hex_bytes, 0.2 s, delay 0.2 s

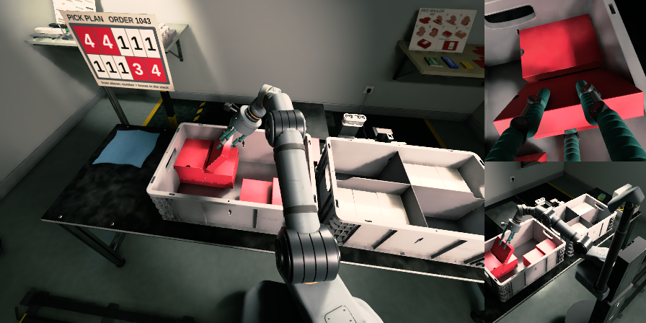R -80 660 683, -57 81 9, -28 -30 91, 45. Base. Head 10 49. Camera 871, 0 75 66, 100 0 0

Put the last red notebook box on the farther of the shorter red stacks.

800800800800800800E58800800800800800
